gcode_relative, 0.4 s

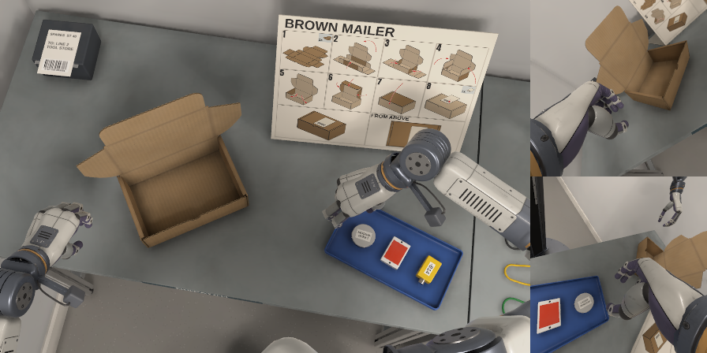R 386 -243 126, 1 0 -100, -3 100 0, 53, tips 15 14 124, 23 82 125, 6 82 125, -10 40 65, -22 39 59. L 494 268 159, 18 -12 -98, -82 53 -21, 26, tips 15 -26 124, 21 -68 126, 4 -68 125, -12 -68 122, -27 -70 109. Camera 129 4 1245, 32 -9 -94, -29 -96 -1

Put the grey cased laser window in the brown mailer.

T1 G91 G1 X-18.6 Y-16.7 Z-38.9 A-0.1 B0.1 C0.8 S58.3
T1 M100 (thumb) 0.0 -3.7 0.5
T1 M100 (middle) 0.5 2.0 0.4
T1 M100 (ring) 0.1 -0.3 1.0
T2 G91 G1 X0.0 Y0.1 Z0.0 A0.0 B0.0 C0.0 S26.4
